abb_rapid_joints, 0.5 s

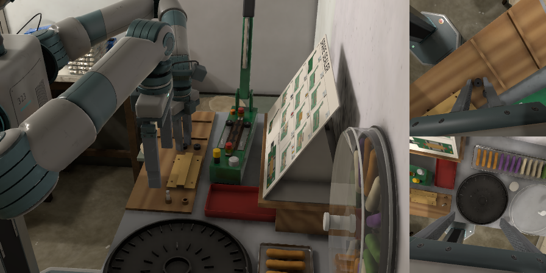R joints 118 47 -89 114 -64 101 -110, 496 -232 292, 0 0 -100, 0 -100 0, 128. L joints 104 51 -117 131 -94 72 50, 460 244 23, 0 0 -100, 48 87 0, 31. Torso joints 664. Base. Camera 689 -1047 870, -10 84 -53, 99 10 -3
T_ROB_R: MoveAbsJ [117.5,46.9,-89.4,114.2,-64.2,100.7,-110.1], vmax, fine, tool0;
T_ROB_R: g_MoveTo 128.0;
T_ROB_L: MoveAbsJ [104.3,50.5,-116.6,130.8,-93.7,72.4,49.8], vmax, fine, tool0;
T_ROB_L: g_MoveTo 31.4;
Set_torso [663.7];
Set_base [0.0,0.0,0.0];

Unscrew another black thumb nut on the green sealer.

T_ROB_R: MoveAbsJ [117.5,46.9,-89.5,114.3,-64.2,100.7,-110.1], vmax, fine, tool0;
T_ROB_L: MoveAbsJ [111.7,51.5,-113.2,129.3,-83.6,76.9,28.8], vmax, fine, tool0;
Set_torso [664.6];
